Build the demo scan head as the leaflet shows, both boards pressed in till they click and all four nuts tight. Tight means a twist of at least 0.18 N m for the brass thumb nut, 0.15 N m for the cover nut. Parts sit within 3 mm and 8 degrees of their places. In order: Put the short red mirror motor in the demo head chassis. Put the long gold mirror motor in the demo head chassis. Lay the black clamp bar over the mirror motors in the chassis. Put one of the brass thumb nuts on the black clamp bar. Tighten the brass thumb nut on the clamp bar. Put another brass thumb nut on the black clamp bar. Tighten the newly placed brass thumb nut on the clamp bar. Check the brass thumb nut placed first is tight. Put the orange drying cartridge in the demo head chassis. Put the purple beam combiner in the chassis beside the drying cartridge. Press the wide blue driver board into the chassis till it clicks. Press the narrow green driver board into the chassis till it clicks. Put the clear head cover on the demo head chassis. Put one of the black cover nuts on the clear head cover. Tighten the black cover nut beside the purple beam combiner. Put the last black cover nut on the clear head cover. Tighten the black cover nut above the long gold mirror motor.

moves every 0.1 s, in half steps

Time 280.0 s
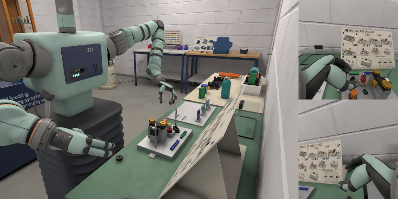C521 R473567344554557562575501434036t513515604i520563605m506563605e358544327 L519583454480566428404502528031t513483605i518439605m504439605e512502541

hold
hold
B498503500
B491511500
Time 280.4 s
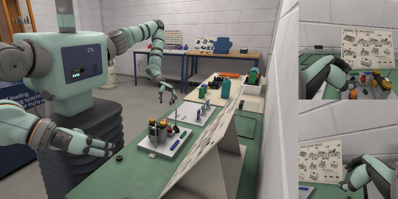C521 R473567344554557562575501434036t513515604i520563605m506563605e358544327 L519583454480566428404502528031t513483605i518439605m504439605e512502542

B482521500
B474531500
B468540499
B464544499
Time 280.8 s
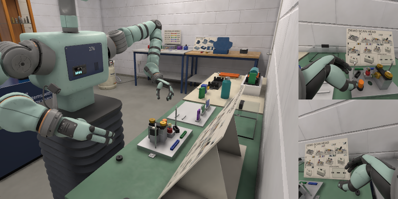C521 R470567361554557562575501434036t513515604i520563605m506563605e355544344 L517583471480566428404502528031t513483605i518439605m504439605e508502559

B464545500
B466542500
B470537499
B477528499
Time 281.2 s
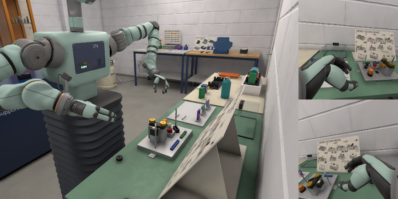C521 R467566386554558561575500434036t513515604i520563605m506563605e352544368 L514583496480566427404502529031t513483605i518439605m504439605e506502582

B485518500
hold
hold
hold
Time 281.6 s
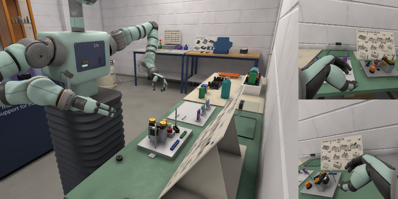C521 R465566392554558561575500434036t513515604i520563605m506563605e351544374 L512583502480566427404502529031t513483605i518439605m504439605e506502587

hold
hold
hold
hold
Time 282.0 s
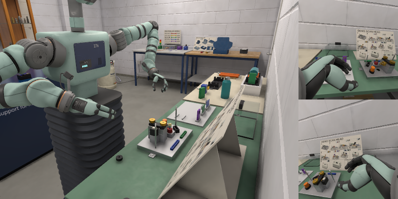C521 R466567390554557562575501434036t513515604i520563605m506563605e351544373 L513583500480566428404502529031t513483605i518439605m504439605e505502588

hold
hold
hold
hold
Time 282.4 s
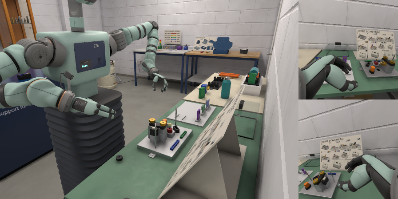C521 R466567390554557562575501434036t513515604i520563605m506563605e351544373 L513583500480566428404502529031t513483605i518439605m504439605e505502588

hold
hold
hold
hold
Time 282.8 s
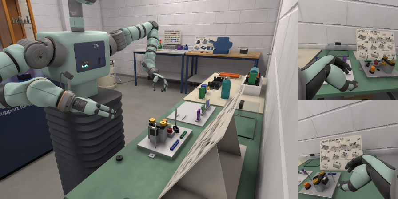C521 R466567390554557562575501434036t513515604i520563605m506563605e351544373 L513583500480566428404502529031t513483605i518439605m504439605e505502588

hold
hold
hold
L507498495502508493500t500503500i500497500m500496500
L515498490505516485500t500508500i500491500m500491500e504502499
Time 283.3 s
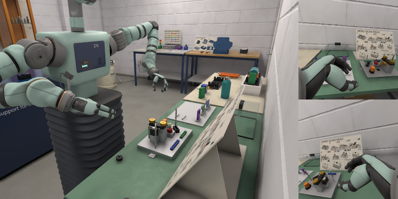C521 R466567390554557562575501434036t513515604i520563605m506563605e351544373 L514583500479567428405504531032t513483605i518438605m504439605e506502587

L521498488506522483500t500508500i500492500e501504502
L521498488508524482500e503504497
L517498489507520485500
L514498493504514488500
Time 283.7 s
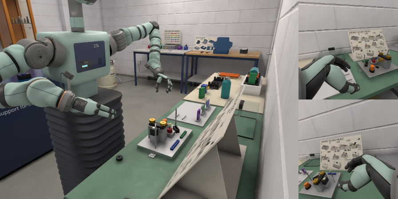C521 R466567390554557562575501434036t513515604i520563605m506563605e351544373 L518584497477573436413513547048t512491605i518431605m504430605e507503586

L515496490503516486500
L517498487504520483500
L515498490505518485500
L512498493506514487500
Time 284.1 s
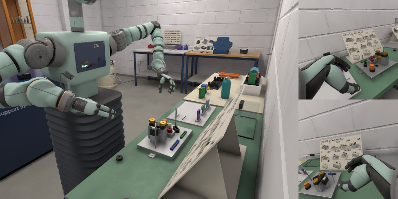C521 R466567390554557562575501434036t513515604i520563605m506563605e351544373 L522584495477578442421520558048t512491605i518431605m504430605e509503584

L514498491505516485500
L517496489505518485500
L515496490506516487500
L512498493504514488500
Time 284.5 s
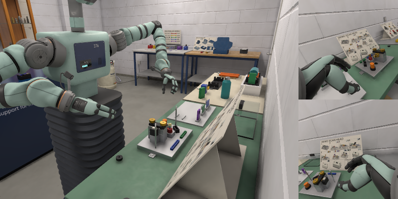C521 R466567390554557562575501434036t513515604i520563605m506563605e351544373 L526584493478583448432525569048t512491605i518431605m504430605e511502581

L514498491505518485500
L517498489506520483500
L515498490505516485500
L512498491504514488500
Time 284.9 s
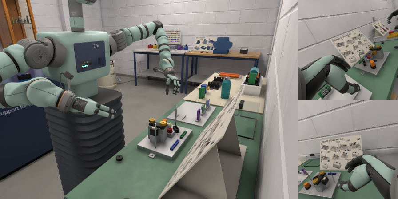C521 R466567390554557562575501434036t513515604i520563605m506563605e351544373 L529585491481587454444529577048t512491605i518431605m504430605e513502579

L514498491504518488500e508504493
L517498489505520485500e512504485
L515498490505516485500e512496481
L512498493504514488500e510494481
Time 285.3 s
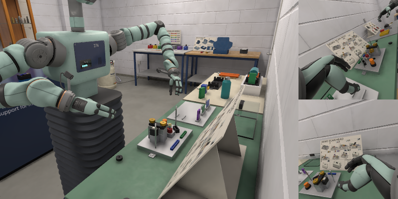C521 R466567390554557562575501434036t513515604i520563605m506563605e351544373 L533585488485590460459531586048t512491605i518431605m504430605e516502575

L514498491505518485500e511492479
L517498489506520483500e514488469
L515498490505516485500e513490472
L512498491505514490500e511492477
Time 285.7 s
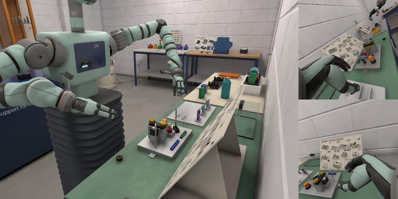C521 R466567390554557562575501434036t513515604i520563605m506563605e351544373 L537586486490593466474531592048t512491605i518431605m504430605e518500570

L514496491506516487500e512484468
L515498490506520483500
L515498490505518485500
L514498491504514488500
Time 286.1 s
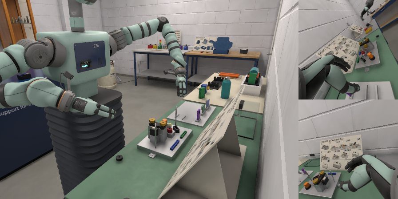C521 R466567390554557562575501434036t513515604i520563605m506563605e351544373 L541586484495595471490529595048t512491605i518431605m504430605e521497563

L514498491505516485500
L515500490507520485500
L514500491505518485500
L512498491504514488500
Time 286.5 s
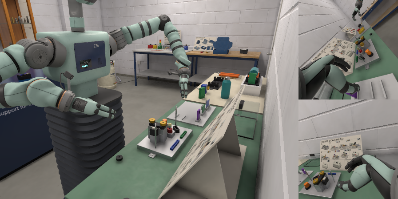C521 R466567390554557562575501434036t513515604i520563605m506563605e351544373 L545586482502597475506525597048t512491605i518431605m504430605e523495556

L514498491506516487500
L515498490506520483500
L515498490505516485500
L512498491504514488500
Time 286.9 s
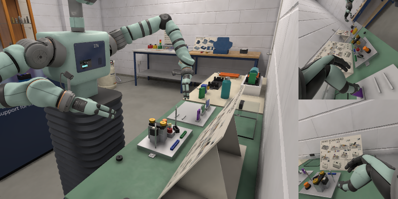C521 R466567390554557562575501434036t513515604i520563605m506563605e351544373 L549587479509597478521520596048t512491605i518431605m504430605e524494550

L514500491505516485500
L515500490505520485500
L514498493505518485500
L512498493504514488500
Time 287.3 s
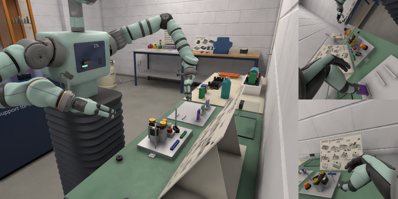C521 R466567390554557562575501434036t513515604i520563605m506563605e351544373 L552587477515597480534514593048t512491605i518431605m504430605e525493544

L515500490505518485500
L519500489508522480500
L519500489508522480500
L515498490505518485500
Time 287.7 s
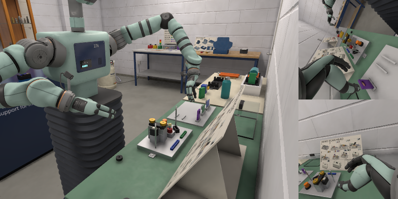C521 R466567390554557562575501434036t513515604i520563605m506563605e351544373 L557588474526595481551503586048t512491605i518431605m504430605e525493538

L507498495503510490500
hold
hold
hold
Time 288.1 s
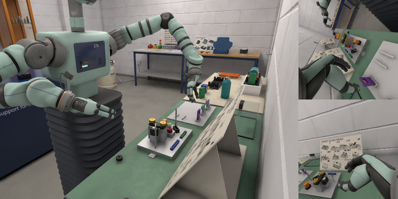C521 R466567390554557562575501434036t513515604i520563605m506563605e351544373 L558588474529594481555500584048t512491605i518431605m504430605e525493536

hold
hold
hold
hold
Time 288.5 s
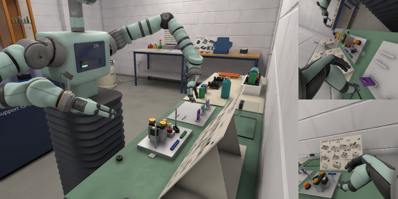C521 R466567390554557562575501434036t513515604i520563605m506563605e351544373 L558588474529594481554500584048t512491605i518431605m504430605e525493536

hold
L500498504
hold
hold
